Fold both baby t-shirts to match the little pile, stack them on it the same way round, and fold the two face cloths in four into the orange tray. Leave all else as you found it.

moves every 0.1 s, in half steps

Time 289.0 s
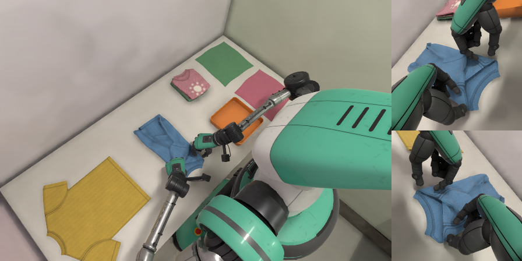C562 R523736342498599488401500517011t515529624i516565626m506544574r490540566l479539560e616673396 L503736324512599502518500402011t515472624i515435625m507456574r490460566l479461560e473673220

R500516497 L501514501
R499514499 L501514501
R499514499 L501514501
R499514499 L500514503
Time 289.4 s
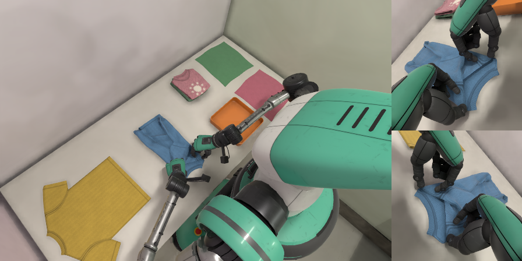C562 R523739342498599488401500517011t515529624i516565626m506544574r490540566l479539560e616675395 L503739324512599502518500402011t515472624i515435625m507456574r490460566l479461560e474675220

R500514497 L499512501
L500508500
hold
Lt501495499i501504499m500500499r500500499l500500499
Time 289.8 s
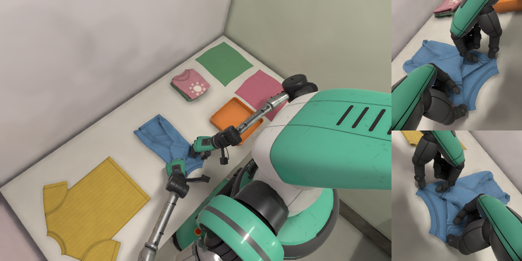C562 R523741342498599488401500517011t515529624i516565626m506544574r490540566l479539560e615676394 L503741325512599502518500402011t515472624i515435625m507456574r490460566l479461560e474676221

Lt501493499i501506499m500500497r500500497l501500497
hold
L500500500m500500497r500500497
R500502500 L500502500m500500497r500500497l500500498
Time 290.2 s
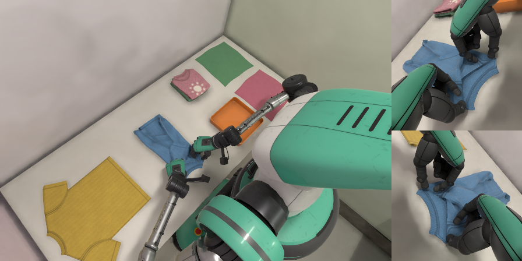C562 R522741342498599488401500517011t515529624i516565626m506544574r490540566l479539560e615676394 L503741325512599502518500402002t516465623i516441624m507456571r490460563l479461557e474676221

R500506500 L500504500t499501500i499499500m500500497
R500508500 L503506500t499502501i499498501r500499499l500499499
R500508500 L503506500m499500500
R500506497 L500506500t500502501m500500502r500499501l500500501
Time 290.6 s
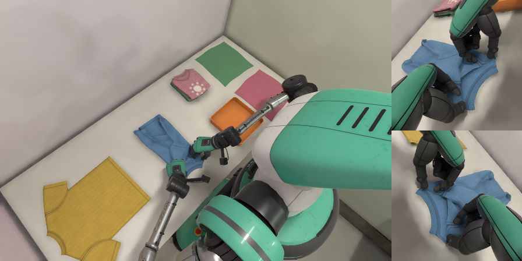C562 R522742342497599488401500517011t515529624i516565625m506544574r490540566l479539560e615676394 L504742325512599502518500402004t515467624i516439625m507456568r490459561l479460555e474676221

R501506499i499500500 L500506500r500500502l500500502
R500506500 L500506500m500500502
Rt500499500 L500506500m500500502r500500502
L500506500l500500501
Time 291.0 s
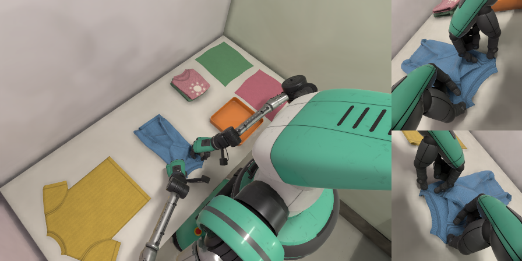C562 R522743341497599488401499517011t515529624i515565625m506544574r490540566l479539560e615676394 L504743325512599503518501402005t515468624i516440625m507456571r491459563l479460557e475677221

Rt500499500 Lm500500502
R501506501 L501506499r500500501
Ri500501500 Ll500501501
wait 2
Rt500504500i500496500 Lt500496499i500502500
Lt501489497i502509498m500500498r499500499l501499499
Rt500504500 Lt502483494i503515494m500500497r499500497l501499497
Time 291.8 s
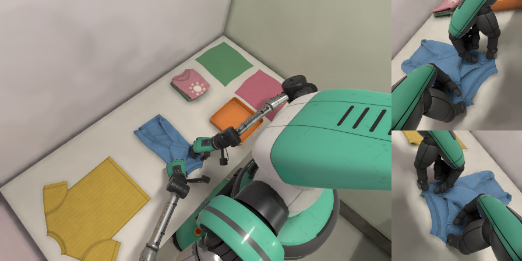C562 R522743341497599488401499517008t515531624i515563625m506544574r490540566l479539560e615676394 L504743325512599503518501402000t515464623i516442624m507456572r490459564l478461558e475677221

Rt500504500i501495500 Lt502483494i503516494m500500497
L499504499m500500497r500500497
R503506500t500504500i501495500 L499504499m500500497r500500497l500500498
Rt499504500i500495500 Lt501487495m500500497l500499498
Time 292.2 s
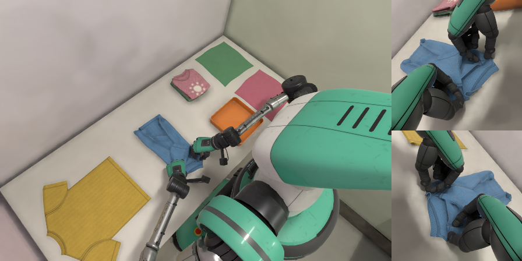C562 R522743341497599488401499517002t516534624i516559626m506544574r490540566l479539560e615676394 L504744325512599503518500402000t516457621i518449622m507456568r490459561l479460555e475677221

Ri500495500 L500504500i501510496m500500497r500499497l500499498
Rt499504500i500494500 L499506499m500500497r500499497l500499498
Rt500504500i501494499 L499506499m500500497l500499498
Rt500505500i501493498 Lt502487495i502511495r500499498l500499498
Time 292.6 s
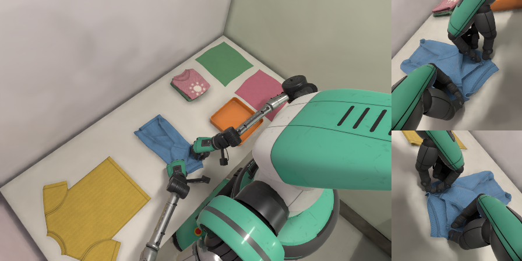C562 R522742341497599488401499517000t515538625i516554626m506544574r490540566l479539560e615676394 L504744325512599503518501402000t515458622i517449623m507456565r490459557l478459552e475677221

Rt500505500i501493498 Lm500499498
Rt500504500i500498500 Lr500499499
Rt501509497i502490497m500500499r500500499l500500499 Lr500499499
Rt501517493i503482493m500500497r500500497l500500497
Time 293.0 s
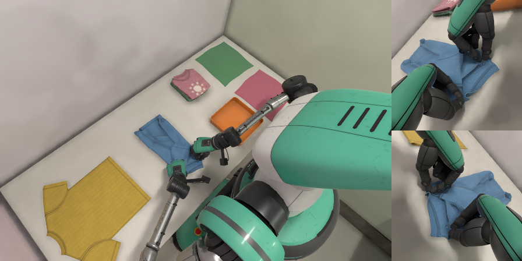C562 R522742341497599488401499517000t515539625i517552626m506544574r490540566l479539559e615676394 L504744325512599503518501402000t515458622i517449623m507455563r490457556l478458551e475677221

Rt502523490i504476489 L499504499
Rt502524491i504477490m500500497r500500497l501501497
R501506501t502525491m500500497r500500497l501501498 L499506499
Rm500500497l501501498 Li502512495
Rm500500497r500500497l500500498
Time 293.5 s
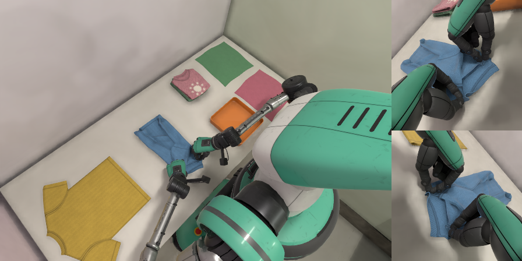C562 R522742341497599488401499517000t515539625i517551626m506544569r490540561l479540555e615676394 L504744325512599503518501402000t515458622i518449623m507455563r490457556l478458551e475677221

Rm500500497r500500497l500500498
Rm500500497l500500498
Rm500500497r500501497l500501498
Rm500500497l500501498
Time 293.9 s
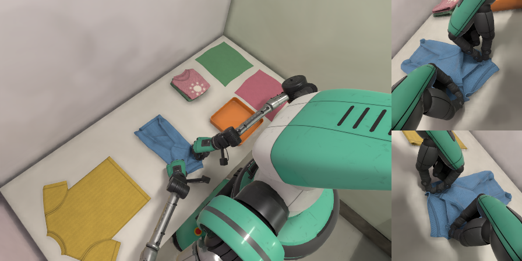C562 R522742341497599488401499517000t515539625i517552626m506544566r490540558l479541553e615676394 L504744325512599503518501402000t515458622i518449623m507455563r490457556l478458551e475677221

hold
Rm500501498r499501499l500501499
R501504501
Rr499501499
R500506503r500502499
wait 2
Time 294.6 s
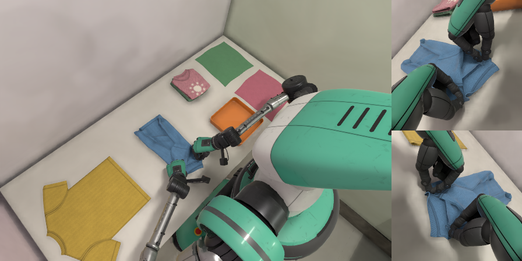C562 R522742341497599488401499517000t515540625i517552626m506545563r490543556l478542551e615676394 L504744325512599503518501402000t516458622i518449623m507455563r490457556l478458551e475677221

R500500503499500499500 L499498499497500500500
R499494504497500497500 L496490499496500499500
R499486507496500496500 L494482500496500496500
R499478507496500496500 L493474502494500494500
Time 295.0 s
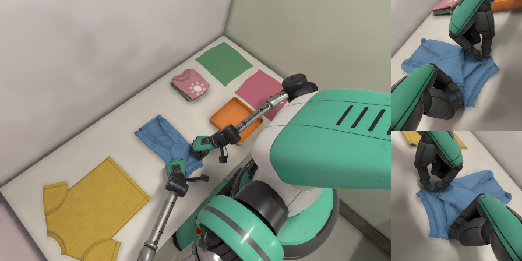C562 R522741342500599486401502517000t515540625i517552626m506545563r490543556l478542551e615675395 L503741325514599500518498402000t515458622i518448623m507455563r490457556l478458551e474676221

R497470506494500494500 L494466503494500494500t502487495i501513494
R494466509493500493500 L493462504493500493500
R493464510491500492500 L490462507493500493500
R494472509493500493500 L492470506493500493500t500501502i499498502m499501511r500503510l501503508
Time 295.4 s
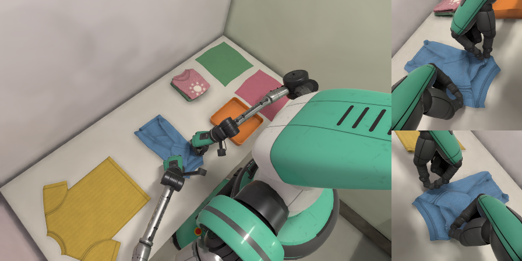C562 R522734344505598481402508516000t515540625i517552626m506545563r490543556l478542551e614672397 L502734325519598496518492402000t515458622i517448623m507455563r490457556l478458551e471673223

R496484504
Lt501500502i500500502l501502507
Lt501499500i500503500
Lt502491497i502510496m500500499r500499500l500499500
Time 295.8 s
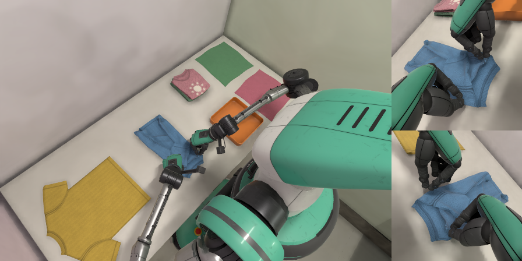C562 R521733344506598480402509516000t515540625i517552626m506545563r490543556l478542551e614671397 L502733325520598495518491402000t515459624i516447626m506456574r490460566l479461559e471673223

Lt502484494i503516493m501500497r500500498l500500498
R500502500 Lt502489496i502511496r500500498
R501504499 L503500500503498500500t501502499i500498499m500501500r500500499l501500500
R503508497500498503500 L504502499t500514501i498485501m500500503r500500502l500500502
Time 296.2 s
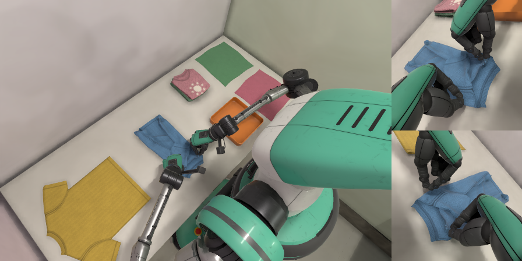C562 R521733344505598480402509516000t515540625i517552626m506545563r490543556l478542551e614671397 L502733325520598496518492402000t515459624i517447625m506457572r490460564l479461558e471673223

R504510496500498506500 L506502497503496500500t500517500i498481501
R506514497500498506500 L506504497506494500500t500514501i499486501
R506514497500498506500 L507504498506494500500i499494500
R504516499500498506500 L507504498506494500500t500502500
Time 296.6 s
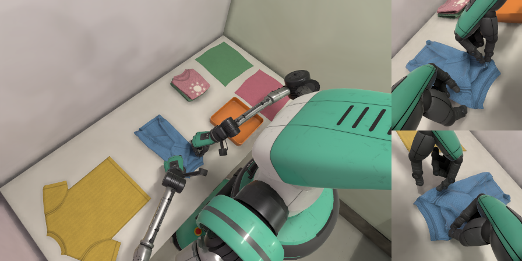C562 R522736343502598480401505514000t515540625i517552626m506545563r490543556l478542551e616672396 L503734325520598499522495403016t515475624i515431626m507456574r490460566l478461560e472673221

R504516496497498506500 L507504498506494500500
R506516497499500504500 L507504498506494500500
R506514497500500506500 L506504500506496500500
R503512497 L506504500
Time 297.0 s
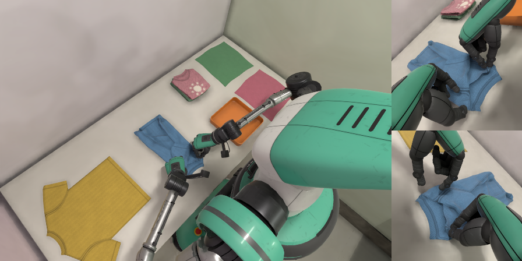C562 R523739342498598480401501514000t515540625i517552626m506545563r490543556l478542551e618673395 L504735325520598504525499403016t515475624i515431626m507456574r490460566l478461560e473674220

R501510499500498503500 L504504499503498500500
L503502500503498500500
hold
hold
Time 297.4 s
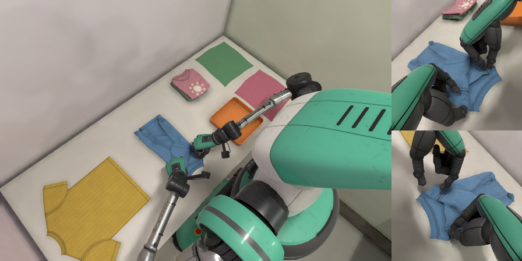C562 R523740342498598479401500513000t515540625i517552626m506545563r490543556l478542551e619673395 L505735325520598506526500403016t515475624i515431626m507456574r490460566l478461560e474674219

L500500500500496497500
L500502500501490496500
L500506500503486494500
L500508500503484491500
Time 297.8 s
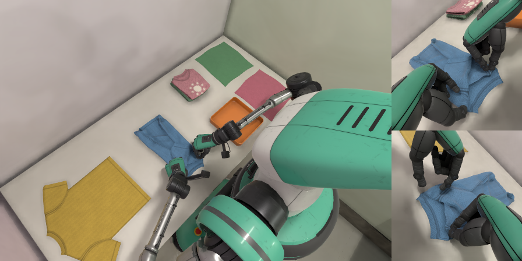C562 R523740342498598479401500513000t515540625i517552626m506545563r490543556l478542551e619673395 L505736325522597508533500406016t515475624i515431626m507456574r490460566l478461560e475675219

L499508501504480490500
L497508503504478490500
L499510501504480490500
L500508500503482491500
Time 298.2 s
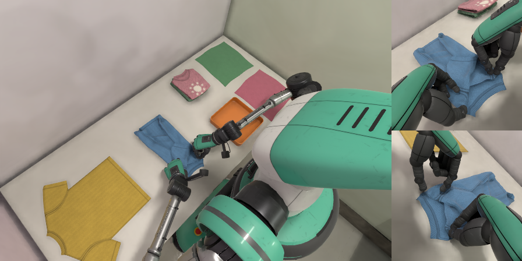C562 R523740342498598479401500513000t515540625i517552626m506545563r490543556l478542551e619673395 L505738326528595515546500411016t515475624i515431626m507456574r490460566l478461560e477676217

L500506500503484494500
L500506500501488496500
hold
L499500501501498499500
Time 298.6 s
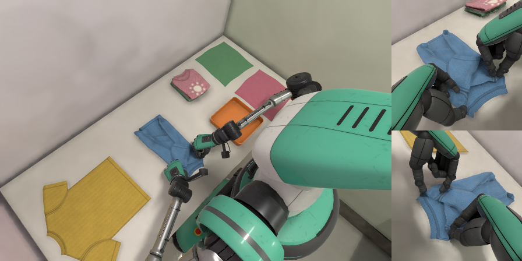C562 R523740342498598479401500513000t515540625i517552626m506545563r490543556l478542551e619673395 L505739326529594518552500415016t515475624i515431626m507456574r490460566l478461560e478678216

hold
hold
L500504500
L499508499
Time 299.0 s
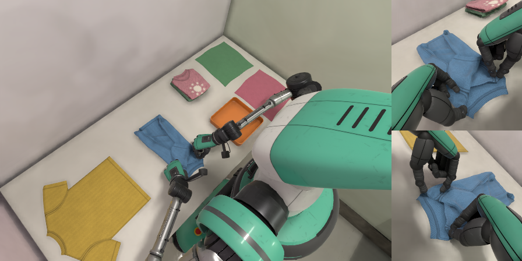C562 R523740342498598479401500513000t515540625i517552626m506545563r490543556l478542551e619673395 L505739326529594518552500415016t515475624i515431626m507456574r490460566l478461560e479678216

L501508499
L501508499
L500508500
L500508500
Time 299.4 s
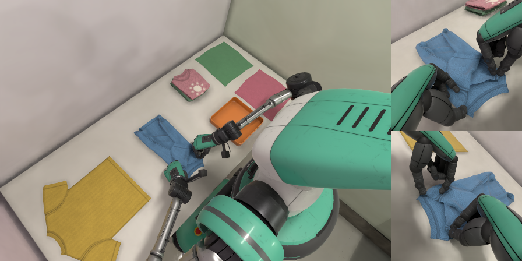C562 R523740342498598479401500513000t515540625i517552626m506545563r490543556l478542551e619673395 L504741326529594518552500415016t515475624i515431626m507456574r490460566l478461560e479678216

L500506500i500501499
hold
Li500501500
hold
Lt500497500i500502500
L500502500t501493499i501507499m500500497r500500497l501500498
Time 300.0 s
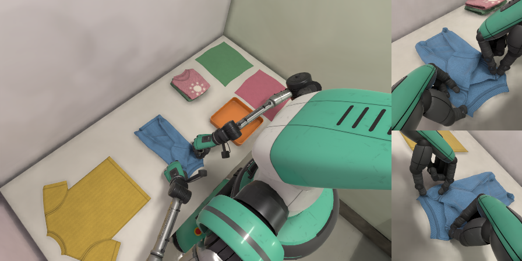C562 R523740342498598479401500513000t515540625i517552626m506545563r490543556l478542551e619673395 L504741326529594518552500415014t515473624i515433625m507456574r490460566l478461560e479679216

L501504501t501494499i501505499
L503506500t500497499m500500497r500500497l501500497
L503504500m500500498r500499498
L503504500t499501500i499499500l500499499
